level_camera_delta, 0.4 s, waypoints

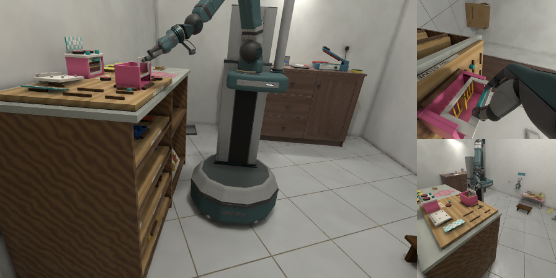R -227 83 952, -81 59 5, -6 1 -100, 30, tips 15 16 124, 15 76 126, 6 45 63. Base. Camera 1012, 2 39 92, 100 -6 0

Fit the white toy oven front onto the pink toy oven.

R500529500500500500485t501507499i501493499m500500500 B500500500
